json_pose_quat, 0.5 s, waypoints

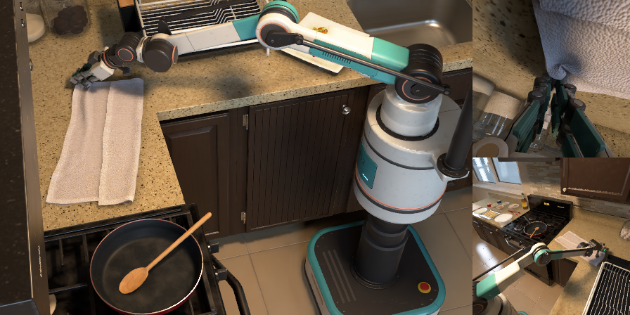R 960 -482 954, 66 -35 -66, 35 93 -14, 8. Camera 892 1272 2446, -17 -65 -74, -97 25 1
{"arm": {"position": [0.960, -0.482, 0.954], "rotation": [0.388, 0.138, 0.901, -0.135], "gripper": 0.008}}

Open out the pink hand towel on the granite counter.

{"arm": {"position": [0.967, -0.484, 0.958], "rotation": [0.408, 0.144, 0.891, -0.137], "gripper": 0.028}}
